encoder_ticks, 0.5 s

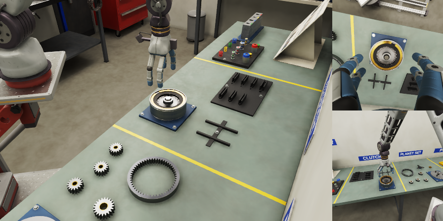R joints 13 28 114 0 37 -73, 690 -109 1046, 1 0 -100, 49 87 0, 111, tips 18 -63 147, 18 64 147, -18 64 147, -18 -63 147. Torso joints 538. Base. Camera 586 -927 1524, 11 78 -62, 99 -15 -1
2192,2372,3347,2048,2469,1216,111,18,-63,147,18,64,147,-18,64,147,-18,-63,147,538,0,0,2048

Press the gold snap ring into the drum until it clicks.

2188,2349,3351,2049,2490,1219,110,19,-64,147,18,63,147,-18,64,147,-18,-64,147,538,0,0,2048
